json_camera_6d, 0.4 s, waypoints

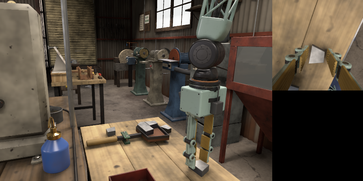R 205 222 659, -1 97 23, 84 -12 53, 54. Base. Camera 413, 1 -97 -23
{"arm": {"position": [0.205, 0.222, 0.659], "rotation": [-0.539, -0.200, 0.818, 0.842, -0.118, 0.526], "gripper": 0.054}, "base": [0.000, 0.000, 0.000]}

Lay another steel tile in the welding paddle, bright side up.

{"arm": {"position": [0.205, 0.222, 0.659], "rotation": [-0.540, -0.201, 0.818, 0.842, -0.118, 0.527], "gripper": 0.032}, "base": [0.000, 0.000, 0.000]}
